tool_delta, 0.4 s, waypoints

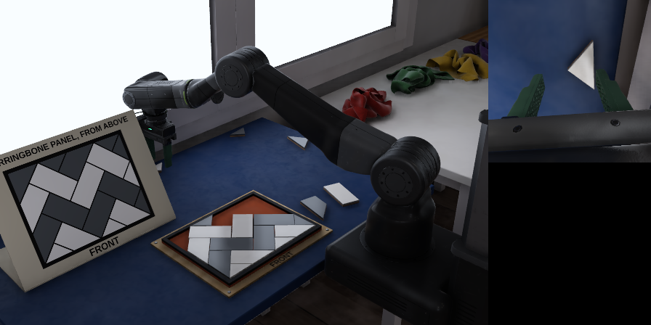R -259 859 1625, 1 100 0, -74 1 67, 61. Base. Camera 903, -1 47 88, 100 1 0

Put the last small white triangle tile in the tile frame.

R501509501499500499500 B500500500
